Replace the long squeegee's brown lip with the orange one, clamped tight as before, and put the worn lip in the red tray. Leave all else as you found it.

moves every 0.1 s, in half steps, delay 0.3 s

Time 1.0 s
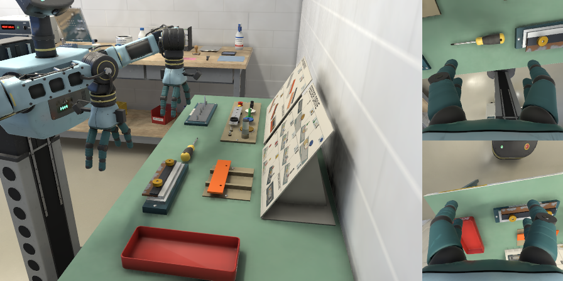C524 R437599455500600500531500595111t519434631i519566631m481566631r481434631e376557411 L472595535500600500468500405111t519566631i519434631m481434631r481566631e457551609

R498500502 L498500502
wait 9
R498494502 L498494502
R498486502e502488500 L498486502e500488498
R498472502e502474500 L498472502e500474498
R498458500e502460500 L498458502e500460498
R498444500e502450500 L498446502e500452496
R498438502e504446502 L498440500e500448496
R498442502e504448502 L498442500e500448496
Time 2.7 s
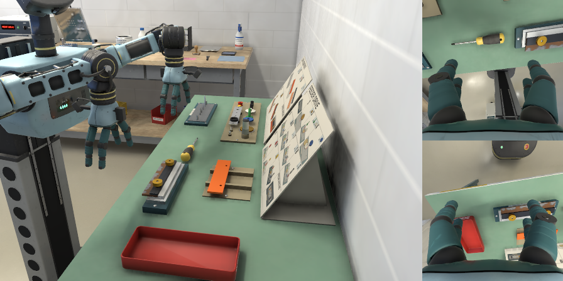C524 R437597455500600500531500595111t519434631i519566631m481566631r481434631e376555411 L472593535500600500468500405111t519566631i519434631m481434631r481566631e457549609

R498450502e502452500 L498448502e500452498
R498452502e502452500 L498450502e500454498
R498452502e502454500 L498452502e502454498
R498450502e502450500 L498450502e502452498
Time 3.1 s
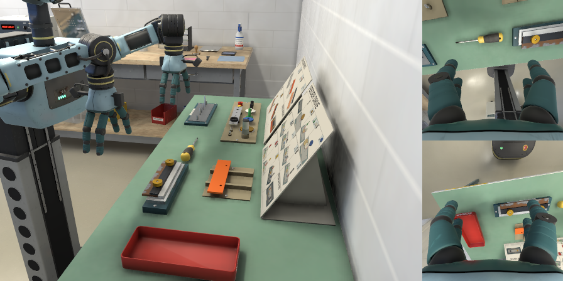C524 R437588455500600500531500595111t519434631i519566631m481566631r481434631e376546411 L472583535500600500468500405111t519566631i519434631m481434631r481566631e456541609

R498448502e502448500 L498450502e502448498
R498444502e502446500 L498444502e500446498
R498448502e502448500 L498448502e500448498
R498450502e502450500 L498450502e500450498
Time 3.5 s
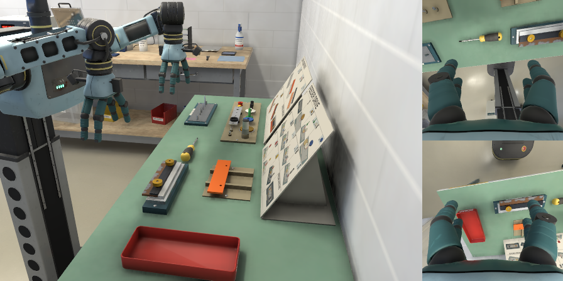C524 R437579455500600500531500595111t519434631i519566631m481566631r481434631e376538411 L472575535500600500468500405111t519566631i519434631m481434631r481566631e457532609

R498450502e502450500 L498452502e500452498
R498450500e502452500 L498450502e500452498
R498450500e502452500 L498450502e502452498
R498450502e502450500 L498450502e502450498
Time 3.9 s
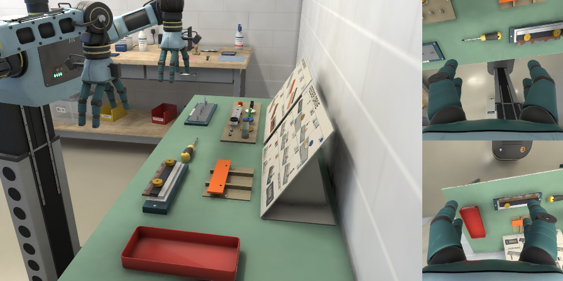C524 R437571455500600500531500595111t519434631i519566631m481566631r481434631e376529411 L472566535500600500468500405111t519566631i519434631m481434631r481566631e456523609

R498456502e502450500 L498458502e502450498
R498468502e502460500 L498468502e502460500
R498482502
hold
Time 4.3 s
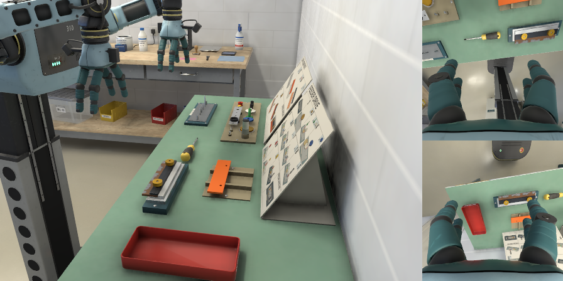C524 R437562455500600500531500595111t519434631i519566631m481566631r481434631e376520411 L472558535500600500468500405111t519566631i519434631m481434631r481566631e457515609

hold
hold
B503501502
B512503508
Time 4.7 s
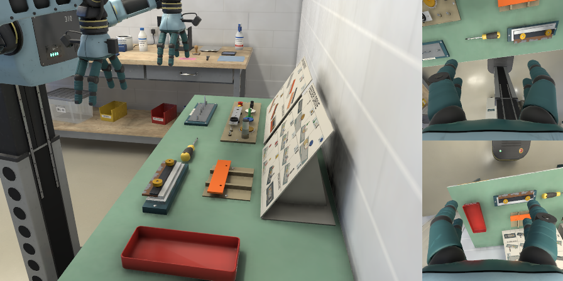C524 R437558455500600500531500595111t519434631i519566631m481566631r481434631e376515411 L472554535500600500468500405111t519566631i519434631m481434631r481566631e457510609

B524507516
B534510524
L514504503 B541513528
B544514530
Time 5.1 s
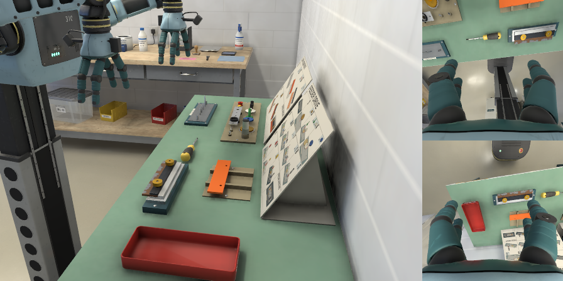C524 R440558456501600500530500595111t519434631i519566631m481566631r481434631e379515411 L473553536500600500470500405111t519566631i519434631m481434631r481566631e458510610

B543513529
B536511525
B526508518
B513504509
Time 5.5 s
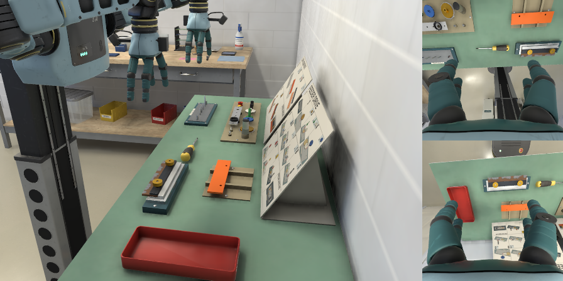C524 R467558463499600500522500598111t519434631i519566631m481566631r481434631e406515413 L494554546499600500478500402111t519566631i519434631m481434631r481566631e469510617

hold
hold
hold
hold
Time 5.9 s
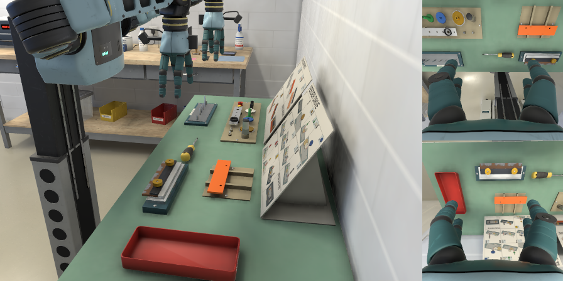C524 R480558468500600500517500598111t519434631i519566631m481566631r481434631e425515415 L503554552499600500482500402111t519566631i519434631m481434631r481566631e476510623

hold
hold
hold
hold
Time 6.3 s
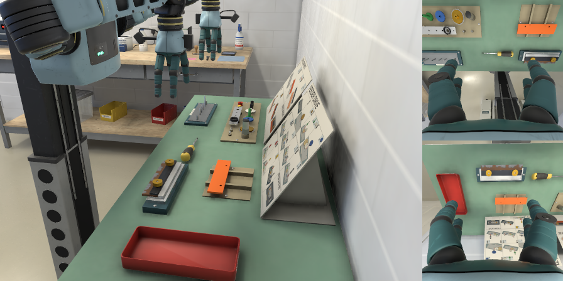C524 R478558467500600500518500598111t519434631i519566631m481566631r481434631e424515415 L501553551500600500482500402111t519566631i519434631m481434631r481566631e476510623

hold
hold
hold
hold
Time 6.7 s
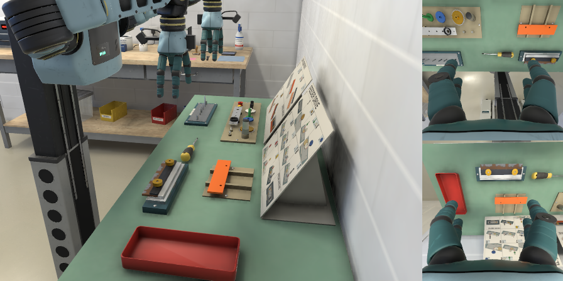C524 R479558468500600500517500598111t519434631i519566631m481566631r481434631e425515415 L502554552500600500482500402111t519566631i519434631m481434631r481566631e476510623

R498502502t500507500i500493500m500493500r500507500 L488500523
R496502502t500512500i500488500m500488500r500512500 L475498546
R496504502t500512500 L463498571
Rt500511499i500489499m500489499r500511499 L458498583
